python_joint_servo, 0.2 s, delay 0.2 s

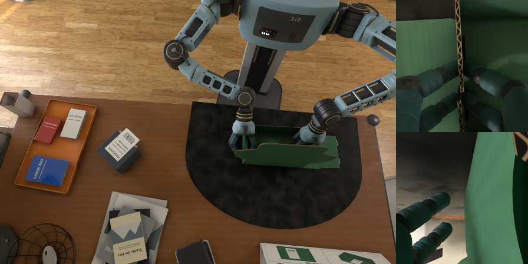R joints 73 33 -89 109 -155 67 167, 571 -37 33, 76 17 -63, -20 98 2, 23, tips 19 -19 131, 19 20 131, -19 21 132, -19 -19 131. L joints 116 46 -125 112 -95 63 -19, 498 194 28, 28 3 -96, 10 -99 0, 0, tips 19 5 130, 19 -7 130, -19 -8 126, -19 6 127. Torso joints 585. Base. Camera 859 -129 980, -33 -10 -94, -24 97 -2
right.servo_j([1.277, 0.578, -1.562, 1.900, -2.710, 1.174, 2.919])
right.gripper.move(0.023)
right.move_thumb(0.019, -0.019, 0.131)
right.move_index(0.019, 0.020, 0.131)
right.move_middle(-0.019, 0.021, 0.132)
right.move_ring(-0.019, -0.019, 0.131)
left.servo_j([2.019, 0.803, -2.187, 1.955, -1.664, 1.092, -0.329])
left.gripper.move(0.000)
left.move_thumb(0.019, 0.005, 0.130)
left.move_index(0.019, -0.007, 0.130)
left.move_middle(-0.019, -0.008, 0.126)
left.move_ring(-0.019, 0.006, 0.127)
torso.move(0.585)
base.move(0.000, 0.000, 0.000)

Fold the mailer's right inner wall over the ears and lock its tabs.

right.servo_j([1.349, 0.525, -1.486, 1.851, -2.415, 1.297, 2.791])
right.gripper.move(0.020)
right.move_index(0.019, 0.016, 0.131)
right.move_middle(-0.019, 0.015, 0.130)
left.servo_j([2.012, 0.802, -2.190, 1.949, -1.662, 1.087, -0.333])
left.move_thumb(0.019, -0.018, 0.115)
left.move_index(0.019, 0.030, 0.100)
left.move_middle(-0.019, 0.006, 0.119)
left.move_ring(-0.019, -0.008, 0.119)
